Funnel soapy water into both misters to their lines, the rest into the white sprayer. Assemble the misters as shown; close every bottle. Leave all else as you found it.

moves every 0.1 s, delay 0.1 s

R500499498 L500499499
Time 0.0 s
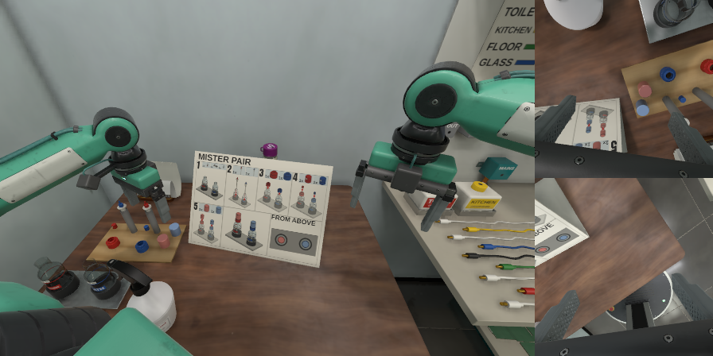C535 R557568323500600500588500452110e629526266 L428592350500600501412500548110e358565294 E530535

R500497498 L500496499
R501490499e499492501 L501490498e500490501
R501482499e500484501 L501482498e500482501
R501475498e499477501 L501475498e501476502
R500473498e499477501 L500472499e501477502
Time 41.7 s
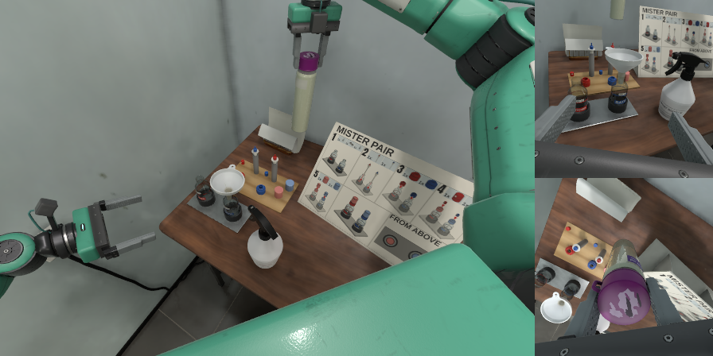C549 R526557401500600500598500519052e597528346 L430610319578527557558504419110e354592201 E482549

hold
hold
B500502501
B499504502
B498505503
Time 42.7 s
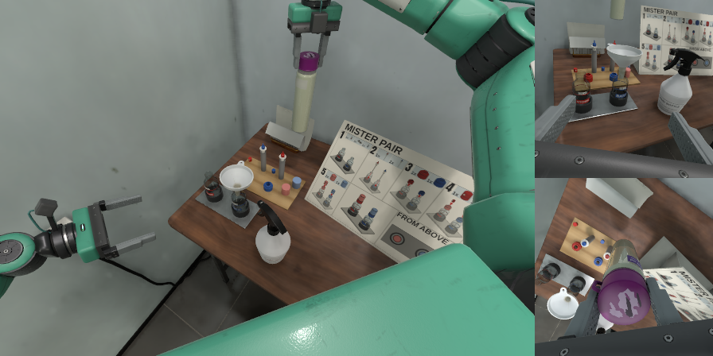C549 R526557401500600500598500519052e597528346 L430610318578527557558504419110e353592201 E482549

B496509506
B496509506
B496509506
B496509506
B496508505
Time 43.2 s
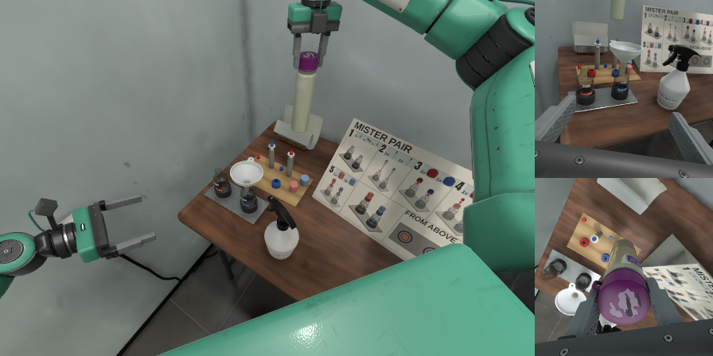C549 R526557401500600500598500519052e597528346 L430610318578527557558504419110e354592201 E482549

B497507504
B498506503
B498504503
B499502502
B499502502
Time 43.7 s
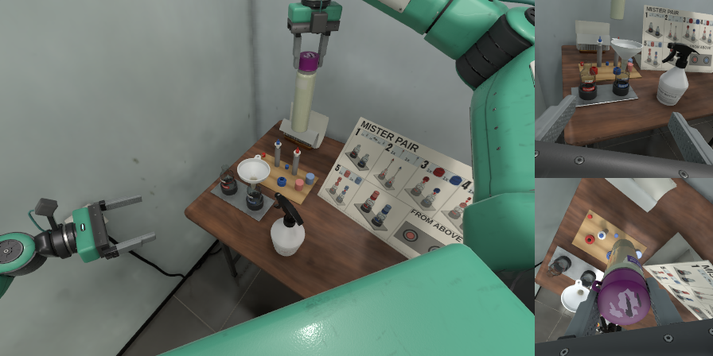C549 R526557401500600500598500519052e597528346 L430610318578527557558504419110e353592201 E482549

B497508505
B492518511
B489524514
R495494494501500500500 B491519511
hold
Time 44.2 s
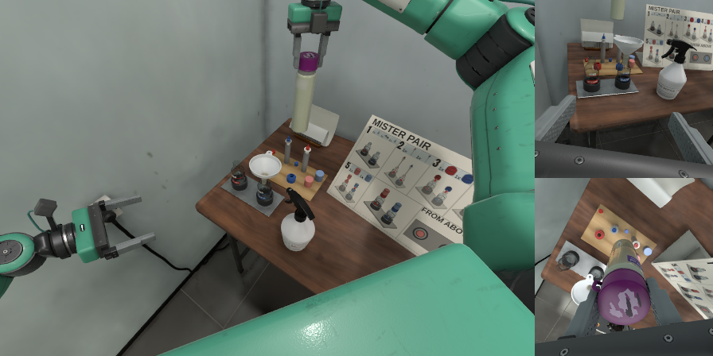C549 R526557401500600500598500519052e598528346 L430610318578527557558504419110e354592202 E482549

hold
hold
hold
hold
hold
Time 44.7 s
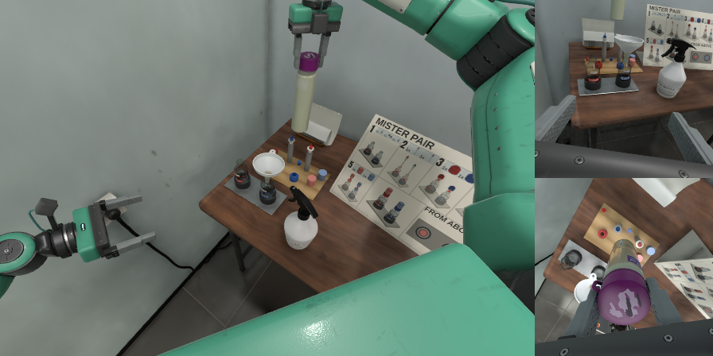C549 R526557401500600500598500519052e596528345 L429610318578527557558504419110e352592200 E482549

hold
hold
hold
hold
hold
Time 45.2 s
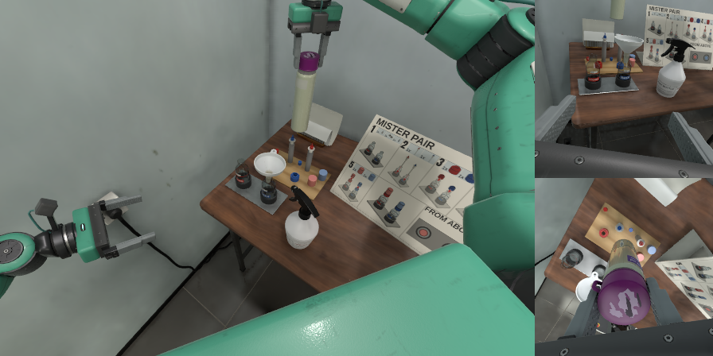C549 R526557401500600500598500519052e597528345 L430610318578527557558504419110e353592200 E482549

R497480494500501500500e495490499 L519491504502500497497
R493467489500504500500e492477497 L539483510504499493500
R484473477500512500500e494478496 L549478512504499492497
R476492465500521500500e496489498 L548478512504499492500
R469504458500525500500e496496500 L548479512505499492497
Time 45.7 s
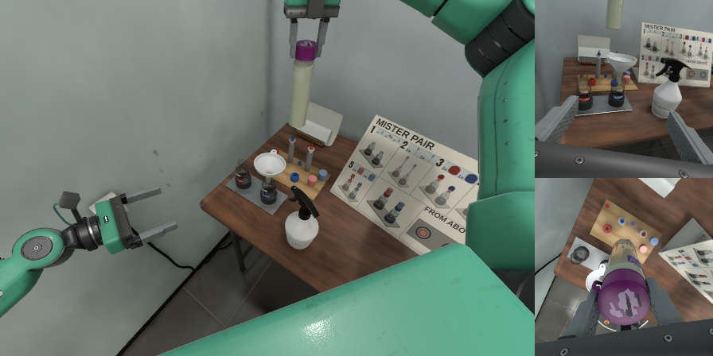C549 R522549394500600500600500507052e595522344 L445604323579517558559503419104e356598208 E482549

R467506456500526500500e494497501 L549479512505499491500
R468507455500525500500e492496502 L547479512504498492497
R468508455500525500500e490495502 L544481511504498493500
R468508455500525500500e486494503 L528487507503499495497
R467507455499525501500e483492503
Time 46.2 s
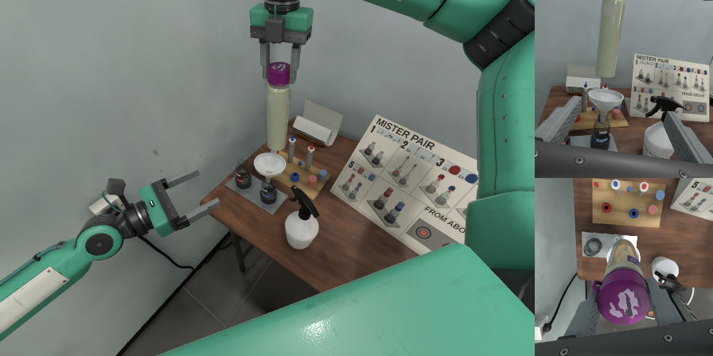C549 R506553372501600501592500461052e593519344 L468593330579501561561501421095e361605228 E482549

R466506454500526501500 L500498499
R466507454500526500500
R468510456500526500500
R471513460499524500500
R480524472500516500500 L501499499
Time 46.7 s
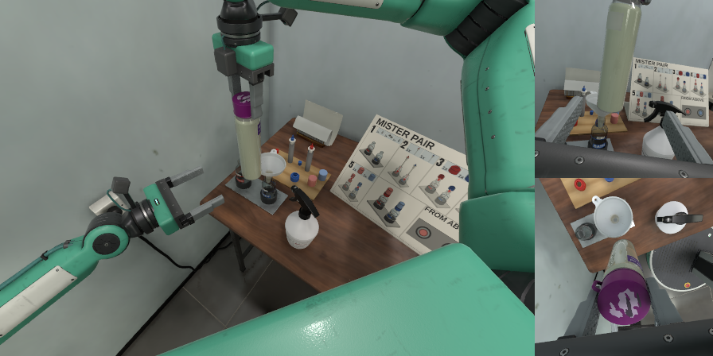C549 R489559349500600500566500424052e583514346 L469593331579500561561500421095e363607231 E482549

R489533483500508500500e489509506
R497524493500503500500e496508504
Re499502501
R501498499
hold
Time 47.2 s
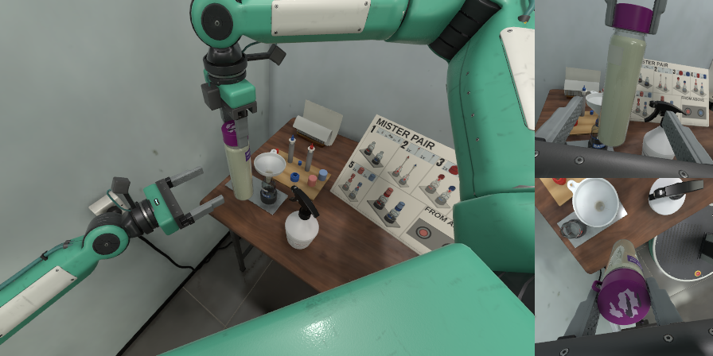C549 R485570343500600500556500417052e577516347 L469593331579500561561500421095e363607230 E482549

hold
hold
R502498500 L502499499
L503498499
R502498499
